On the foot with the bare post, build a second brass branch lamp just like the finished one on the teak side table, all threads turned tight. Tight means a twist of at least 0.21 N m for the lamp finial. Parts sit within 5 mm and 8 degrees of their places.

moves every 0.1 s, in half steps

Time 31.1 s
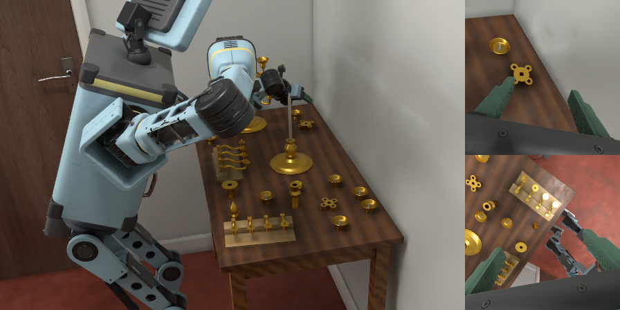C530 R489679582500600500441500419110e486629505 L549735735551564557584480449076e448729703

L507616528506468529500
L505598525502474524500
L505574522500480518500
L503540513499488511500
L501512504
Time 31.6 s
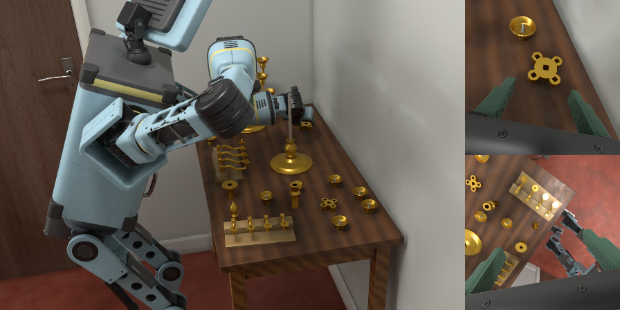C530 R489679582500600500441500419110e486628505 L551758741523570567595499469076e460722696

hold
hold
L507514512499500498500
L515528527
L517534536
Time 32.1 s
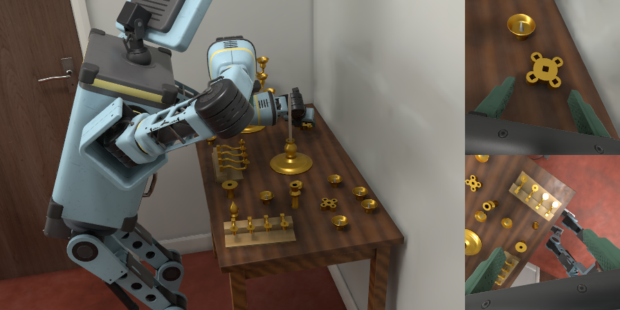C530 R489679582500600500441500419110e486629505 L552761744523570567595498469076e462720696

L514534535
L509528526
L506518516502500499500
L502508509
hold
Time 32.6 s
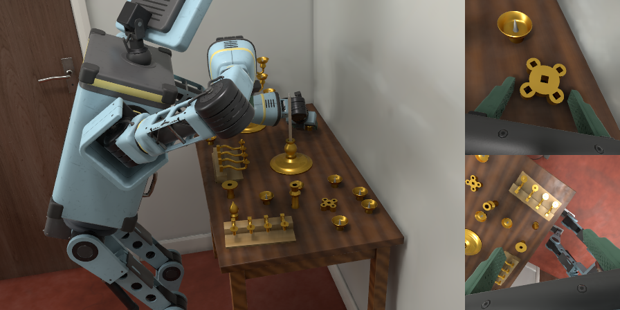C530 R489679582500600500441500419110e486629505 L555767750524570568595498469076e467713697

hold
L500500500500500500460
L500500500500500500460
L502500499500500500460
L500500500500500500460
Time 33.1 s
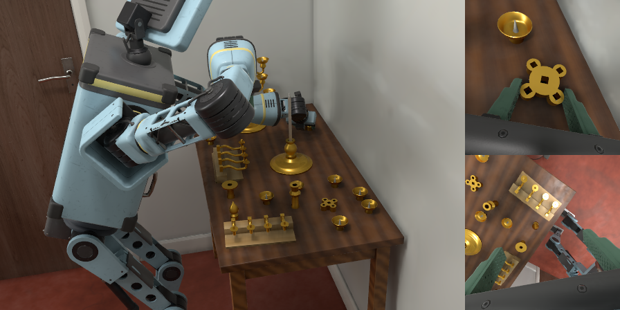C530 R489679582500600500441500419110e486629505 L555767750524570568595498469058e467713697

L500500500500500500490
L500500500500500500490
L500500500500500500490
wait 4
L500474497500504500500
L499448493500510500500
L497428484500518500500e456534526
L493426470500524500500e452536527
